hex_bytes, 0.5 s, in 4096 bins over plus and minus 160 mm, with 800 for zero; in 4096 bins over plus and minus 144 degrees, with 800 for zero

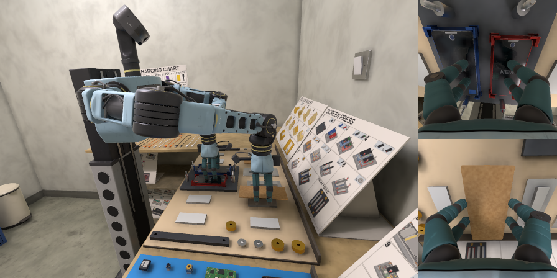R 142 356 542, 0 100 0, 20 0 98, 66, tips 19 -40 131, 19 42 131, -19 42 131, -19 -41 131. L -17 364 725, 2 100 8, -19 8 -98, 64, tips 19 41 131, 19 -40 131, -19 -40 131, -19 40 131. Base. Camera 410, -3 29 96, 100 9 0

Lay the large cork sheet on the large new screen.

8008008008008008008C780081E7FB8007BE7FA8007BF7FA8008527F47878537F88008008006D4800800800800800800800800800800800800800800800
